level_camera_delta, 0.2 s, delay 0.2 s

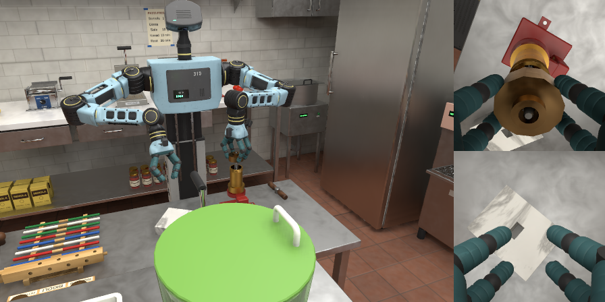R -221 527 1035, 24 86 -44, -89 0 -46, 29, tips 18 -23 131, 19 23 131, -19 23 131, -19 -23 131. L 29 496 1140, 0 100 0, 74 0 -68, 41, tips 19 28 130, 19 -29 131, -19 -29 131, -19 29 131. Base. Camera 733, -1 38 92, 100 1 0

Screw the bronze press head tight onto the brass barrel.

R500500500500500500499i500500500m500499500r500500500 L500537499500514500485t499477493i502538483m502538483r502464485 B500500500
